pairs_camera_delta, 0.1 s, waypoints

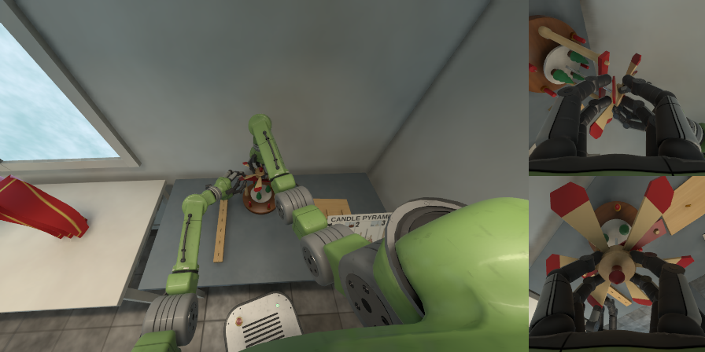R -16 -21 826, -1 64 77, 79 48 -39, 34, tips 19 -26 145, 18 24 145, -18 25 146, -18 -24 146. L -107 11 803, 53 -37 77, -8 -92 -38, 15, tips 18 15 146, 18 -16 146, -18 -15 146, -18 15 146. Base. Camera 860, 0 -63 -78

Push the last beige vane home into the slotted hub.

R: position x=-1 y=+0 z=+0 grip=-15 thumb thumb_x=-1 thumb_y=+25 thumb_z=-9 index index_x=+3 index_y=-33 index_z=-15 middle middle_x=+2 middle_y=-33 middle_z=-14 ring ring_x=+3 ring_y=+34 ring_z=-16 | L: position x=-17 y=+5 z=-2 rotation rx=-0.1 ry=+0.0 rz=+0.0 grip=+1 thumb thumb_x=+0 thumb_y=+0 thumb_z=+0 index index_x=+0 index_y=+0 index_z=+0 middle middle_x=+0 middle_y=+1 middle_z=+0 ring ring_x=+0 ring_y=+0 ring_z=+0 | base forward=+0 left=+0 turn_left=+0.0
